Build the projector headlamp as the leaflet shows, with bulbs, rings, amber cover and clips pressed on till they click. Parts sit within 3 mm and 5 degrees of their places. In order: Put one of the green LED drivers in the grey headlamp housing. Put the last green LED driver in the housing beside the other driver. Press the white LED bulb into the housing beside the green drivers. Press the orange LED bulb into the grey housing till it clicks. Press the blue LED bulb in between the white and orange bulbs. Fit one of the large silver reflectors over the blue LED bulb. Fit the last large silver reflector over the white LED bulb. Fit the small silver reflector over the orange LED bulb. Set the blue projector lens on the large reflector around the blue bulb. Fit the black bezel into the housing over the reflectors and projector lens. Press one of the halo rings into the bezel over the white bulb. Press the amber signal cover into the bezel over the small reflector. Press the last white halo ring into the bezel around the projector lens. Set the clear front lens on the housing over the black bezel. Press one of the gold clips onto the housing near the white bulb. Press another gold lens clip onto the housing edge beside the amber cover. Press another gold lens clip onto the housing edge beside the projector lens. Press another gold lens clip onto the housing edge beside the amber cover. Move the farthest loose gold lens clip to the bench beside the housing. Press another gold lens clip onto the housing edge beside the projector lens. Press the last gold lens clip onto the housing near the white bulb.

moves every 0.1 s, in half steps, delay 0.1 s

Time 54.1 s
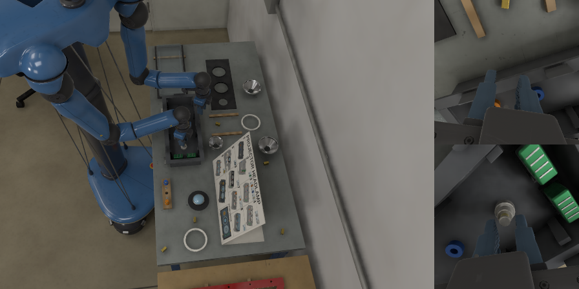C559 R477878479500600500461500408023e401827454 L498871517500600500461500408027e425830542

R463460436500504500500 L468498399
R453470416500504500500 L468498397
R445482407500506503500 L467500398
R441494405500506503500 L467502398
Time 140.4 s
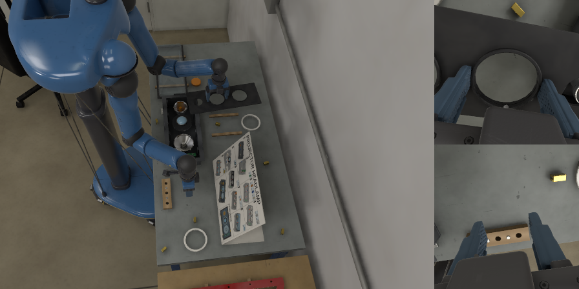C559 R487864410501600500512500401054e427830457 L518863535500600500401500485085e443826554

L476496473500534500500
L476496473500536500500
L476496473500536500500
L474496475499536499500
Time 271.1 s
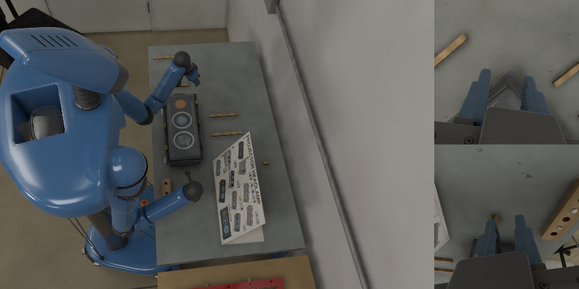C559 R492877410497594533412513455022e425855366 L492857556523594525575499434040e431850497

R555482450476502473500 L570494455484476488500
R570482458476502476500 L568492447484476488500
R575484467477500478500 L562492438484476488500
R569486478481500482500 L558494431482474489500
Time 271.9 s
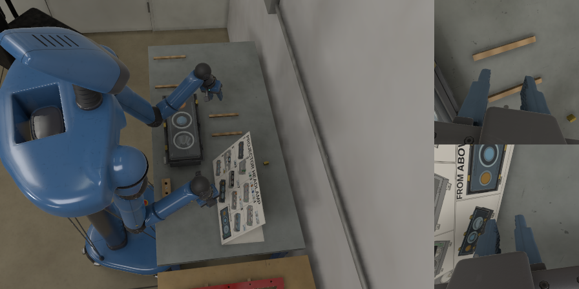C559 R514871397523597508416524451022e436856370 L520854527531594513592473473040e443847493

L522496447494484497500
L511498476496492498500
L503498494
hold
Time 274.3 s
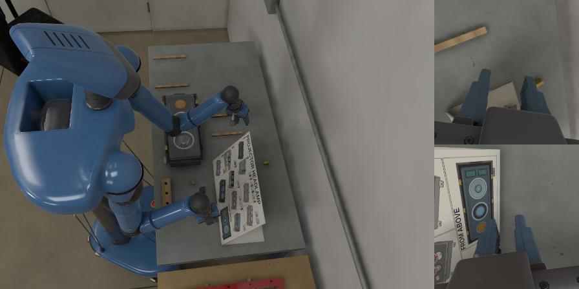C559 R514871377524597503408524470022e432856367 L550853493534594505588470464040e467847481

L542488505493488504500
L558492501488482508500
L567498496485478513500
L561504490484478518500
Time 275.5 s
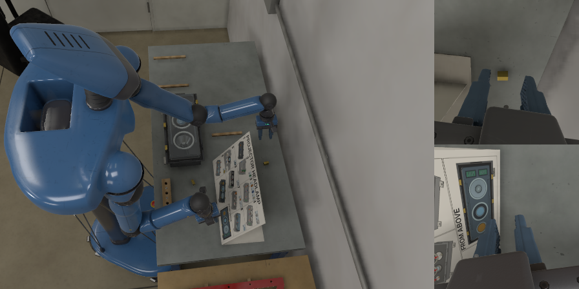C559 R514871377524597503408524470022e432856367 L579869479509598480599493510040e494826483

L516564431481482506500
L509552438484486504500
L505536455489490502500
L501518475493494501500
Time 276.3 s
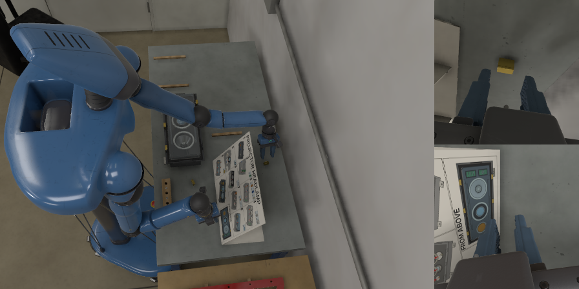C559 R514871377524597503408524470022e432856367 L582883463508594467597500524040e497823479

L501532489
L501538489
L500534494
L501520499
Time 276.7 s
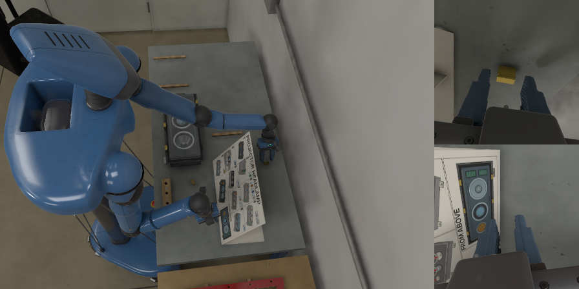C559 R514871377524597503408524470022e432856367 L582890462507594467597501523040e499822478

L500506500
hold
L499500501500500500460
L500498500
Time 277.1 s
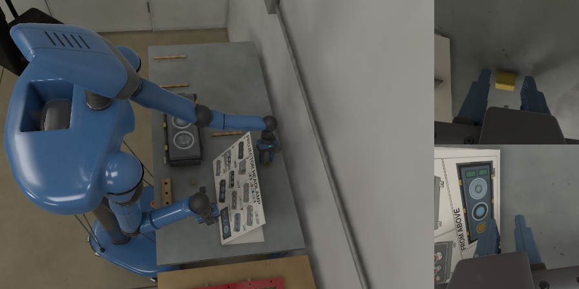C559 R514871377524597503408524470022e432856367 L582892461507594467597500523040e499821478

hold
hold
hold
hold
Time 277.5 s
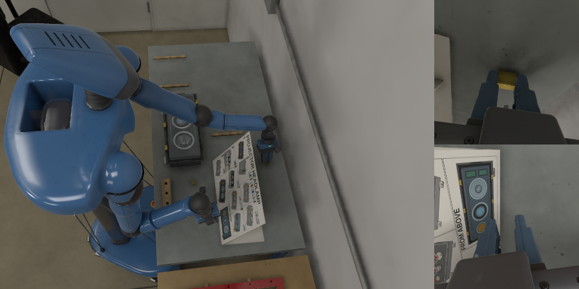C559 R514871377524597503408524470022e432856367 L582892461507594467597500523022e499821478

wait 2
L500476500
L500450500
L500426500
L499410499500502500500
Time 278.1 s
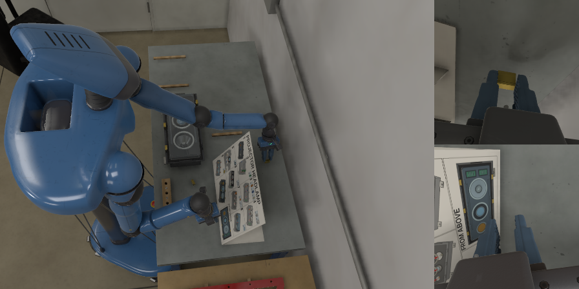C559 R514871377524597503408524470022e432856367 L582882462508594467597500523022e498823478

L497402500
L500400500
L500402500
L500406500
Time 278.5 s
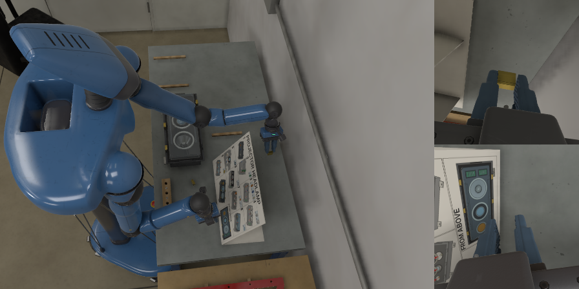C559 R514871377524597503408524470022e432856367 L582861461508594467597500522022e499821478

L500422500
L500444500
L500470500
hold
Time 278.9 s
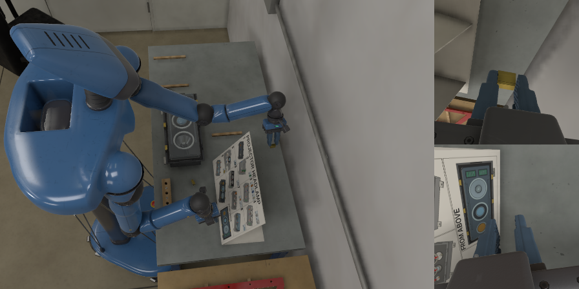C559 R514871377524597503408524470022e432856367 L582848461508594467597500523022e501818478

hold
L500500500
hold
B499502499
B497506497
B494511494
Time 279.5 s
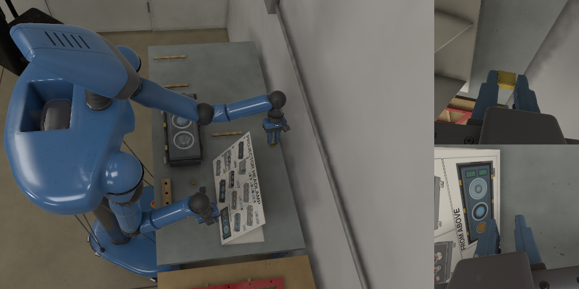C559 R514871377524597503408524470022e432856368 L582848461507594467597500522022e501818479

B491515492
B488519491
B486523489
B485527486
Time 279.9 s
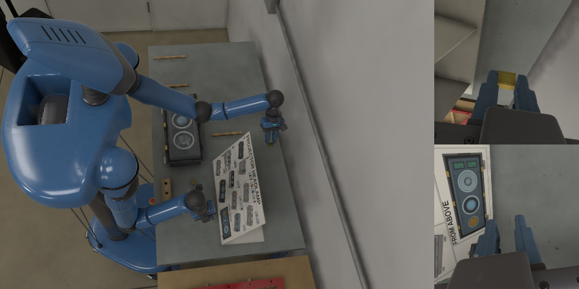C559 R509871380524597503407524472022e427856372 L579848463507594467598500520022e499818482

B483530484
B481533483
B479537481
B478540480
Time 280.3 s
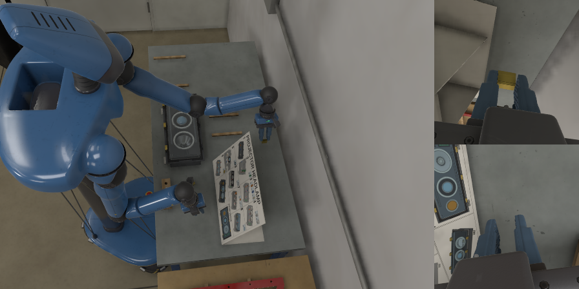C559 R496871389524597502406524477022e412856388 L571848468505594466599500515022e491818493

B476542478
B475544477
B474546476
B474548476
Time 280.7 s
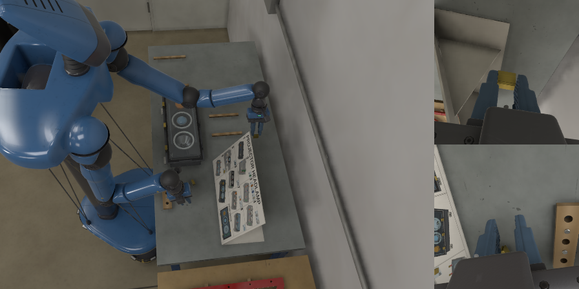C559 R483871400524597500404524483022e401856401 L562848474503594466600500509022e485818502

B473549475
B472550475
B472550475
B472550474
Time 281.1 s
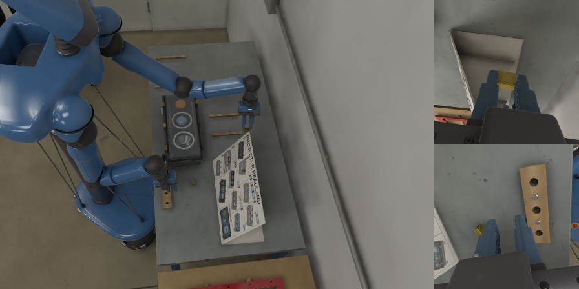C559 R467871415524597498403524490022e385856422 L552848483500594466600500501022e477818516

B472549474
B472549475
B473548476
B474547476
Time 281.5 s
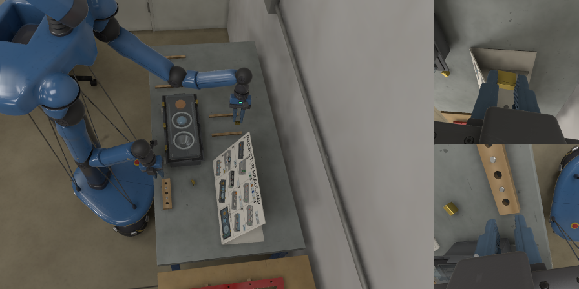C559 R452871431524597496403524498022e371856445 L541848493498594466600500494022e469818532

B475545477
B477542478
B478539480
B479537481
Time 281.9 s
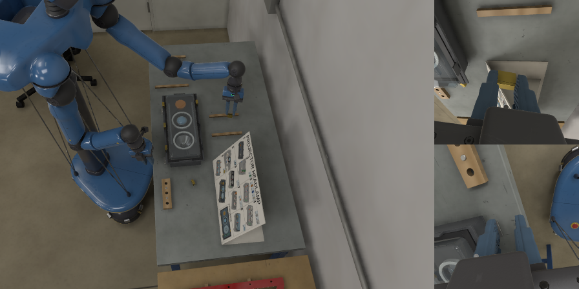C559 R438871449524597494403524505022e358856471 L532848503495594466599500486022e463818549

B481534483
B483530484
B484526486
B486523488
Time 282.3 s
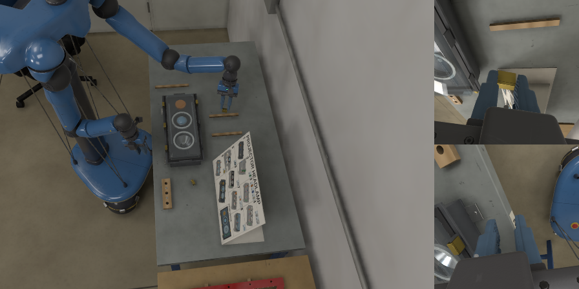C559 R430871461524597493404524510022e351856487 L527848510493594466598500481022e460818559

B489519491
B492515493
B494511494
B496506496
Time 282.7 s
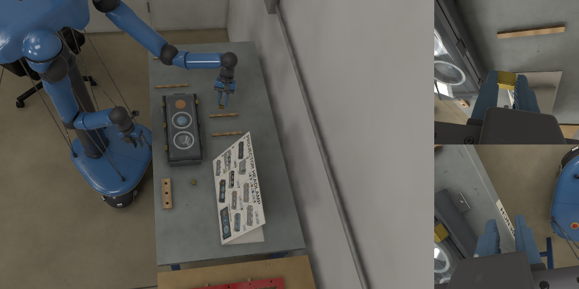C559 R426871467523597492404524513022e348856493 L524848514492594467598500478022e459818564

hold
hold
hold
hold
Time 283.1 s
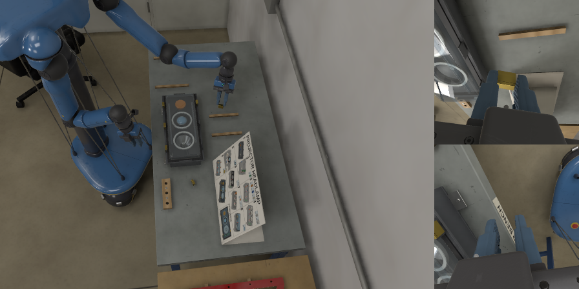C559 R425871468523597492404524513022e347856495 L523848515492594467597500477022e459818565

hold
R501500499500502500500 L499500501500502500500
R512504478500508500500 L493502498500508500500
R528508453500516503518 L486506494500518500500
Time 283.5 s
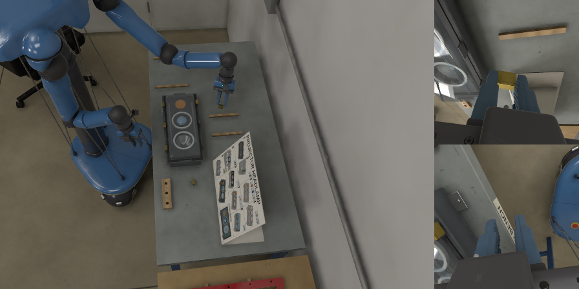C559 R425871468523597492404524514022e348856495 L523848515492594467597500477022e459818565

R546514431503524506500 L481510491500526500500
R560518421504530507500 L478514488500532500500
R567520422504532507500 L475514488500536500500
R573520428505534509500 L475514490500536500500
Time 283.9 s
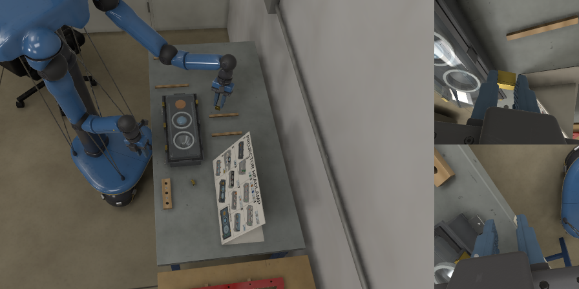C559 R437875452517598491408519533039e366856487 L519851513485594470590500456022e458817563

R578518434505534509500 L473512492500536500500
R583518443504536507500 L473512492500536500500
R590520450505536506500 L475512490497534497500
R594520460507534505500 L478514490497532494500
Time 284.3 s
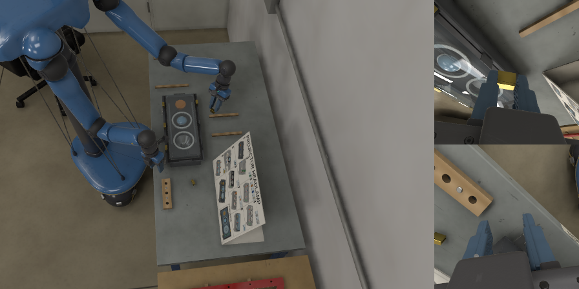C559 R452879440509599491417512554040e381852479 L514853511478594474577500436022e457817561

R599518469507534505500 L478514490496530493500
R602518478506534503500 L478512490496530490500
R601518489506534503500 L479512492496530490500
R598518497506530503500 L481512491496530490500
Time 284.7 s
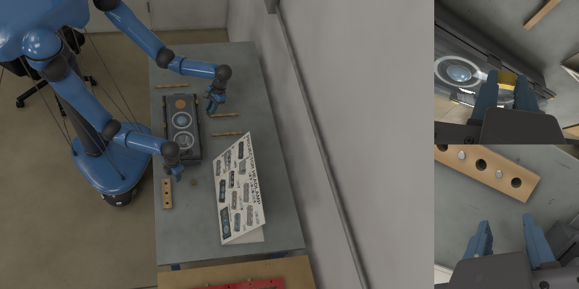C559 R473883432503600495434505575040e401841470 L509856508478595477559494419022e454820560

R586514503506524500500 L479514489499530490500
R568510506504520499500 L479512489499530490500
R538504503503512500500 L479512492499532490500
R513500502 L476514492499534490500
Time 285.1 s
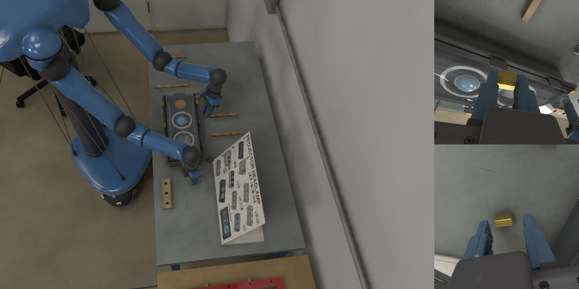C559 R491887432500600499449500586040e418825465 L505859506480596480538489408022e450823558

L478522493503530500500
L482528498509524510500
L489524499513516518500
L493516501513510520500
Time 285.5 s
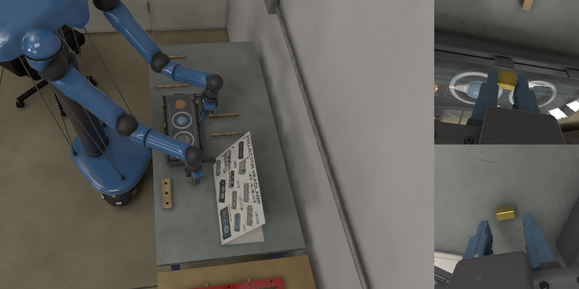C559 R493887432500600500451500587040e420823464 L500864505476596488516492402022e449823556

L497508503508504515500
hold
L499498501500500500500
hold
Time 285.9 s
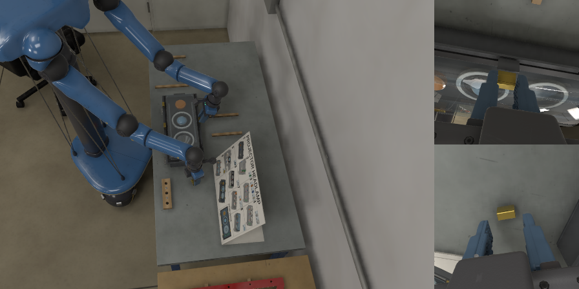C559 R493887432500600500451500587040e420823464 L499867505466594495512500401022e453816553

hold
hold
hold
L499504499
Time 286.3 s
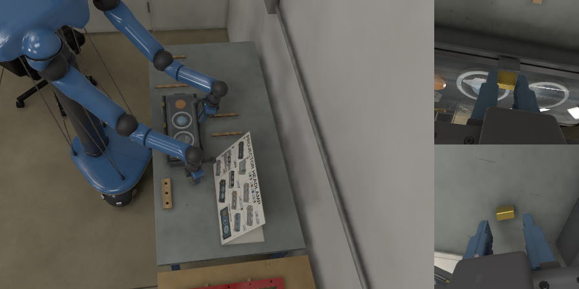C559 R493887432500600500451500587040e420823464 L499866505466594496512500401022e453816553

L499506499
L500508500
L500508500
L500508500
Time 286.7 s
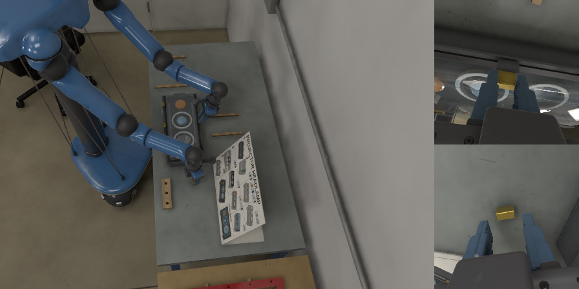C559 R493887432500600500451500587040e420823464 L499868505466594496512500401022e453816552

L500510500
L500510500
L499508501
L499508501
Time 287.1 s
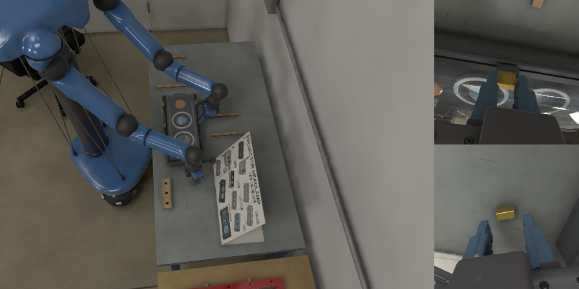C559 R493887432500600500451500587040e420823464 L499870505466594496512500401022e453816552

L500508500
L500508500
L500506500
hold
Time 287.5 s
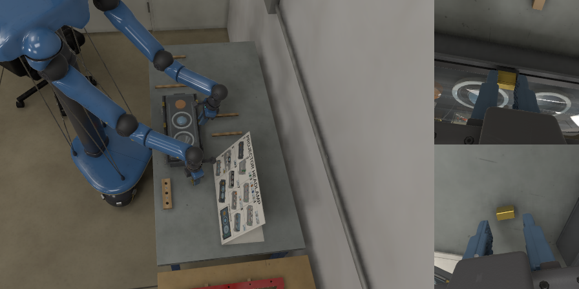C559 R493887432500600500451500587040e420823464 L499872505466594496512500401022e453816552

hold
hold
L498504504
L498510504
L497514506
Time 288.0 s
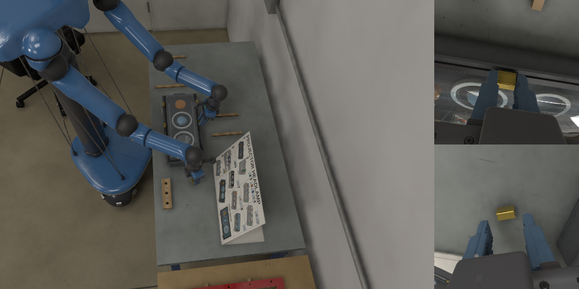C559 R493887432500600500451500587040e420823464 L499872505466594495512499401022e453816552

L497518506
L495522507503500500500
L495528507
L494532508
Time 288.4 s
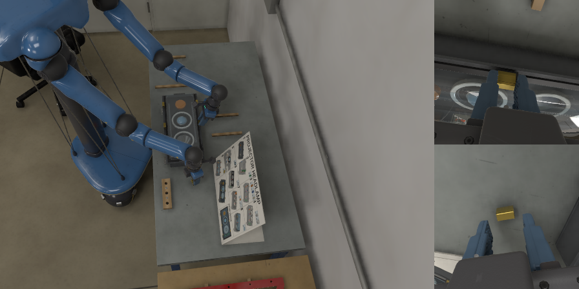C559 R493887432500600500451500587040e420823464 L499873505466594495513499401022e453816552

L492534510
L492540510
L492542512
L492542512
